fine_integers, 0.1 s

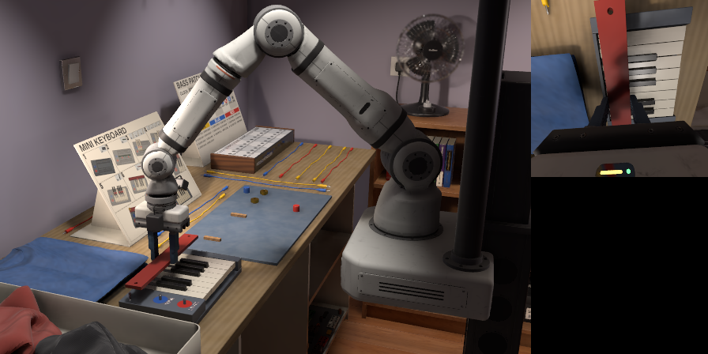R 569 199 85, 0 0 -100, -100 1 0, 37. Base. Camera -66 1389 718, 30 -90 -32, -95 -32 0
56861,19917,8478,22116,-22292,-14,3707,0,0,0

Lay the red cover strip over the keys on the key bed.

56868,20043,7768,22143,-22305,-32,116,26,0,0
